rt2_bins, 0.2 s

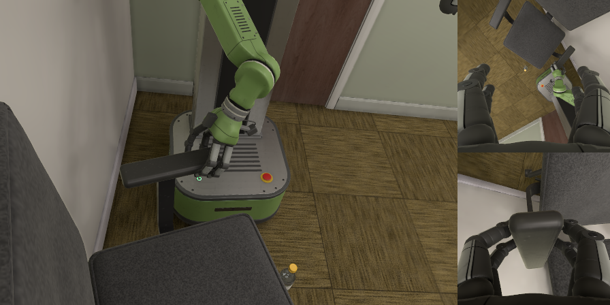R 395 -177 658, 20 -43 -88, 96 27 9, 47, tips 19 -29 145, 18 34 146, -18 37 146, -18 -33 145. L 622 -77 1229, 8 -12 -99, -67 -74 3, 126, tips 18 74 147, 18 -74 147, -18 -74 147, -18 74 147. Camera 956 -273 1352, -64 18 -75, 12 98 14

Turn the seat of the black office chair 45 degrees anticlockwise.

0 128 120 128 128 128 137 191 128 128 128 128 128 128 128 128 128 128 128 128 128 130 128 128 128 128 0 128 128 128 128 128 128 128 128 128 128 128 128
